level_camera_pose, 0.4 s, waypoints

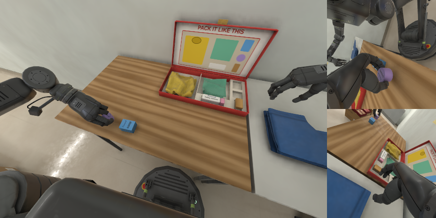R 441 330 263, 0 100 1, -94 0 33, 59, tips 15 10 125, 24 84 126, 6 84 125, -10 41 66, -21 39 60. L -264 403 235, 28 91 29, -71 0 71, 37, tips 15 -22 124, 24 -75 126, 6 -74 125, -10 -41 57, -21 -40 53. Base. Camera 458, -3 83 56, 100 4 0
R610582316500600501406500533059t500500500i500500500m500500500r500500500l500500500 L434601309528591529429500571037t500500500i500500500m500500500r500500500l500500500 B500500500

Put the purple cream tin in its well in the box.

R612582314500600501406500533061i500499500m500501500r500500499l499500498 L446593314529591528430500571023t500488498i499506499m500505498r500498498l500499498 B499500500
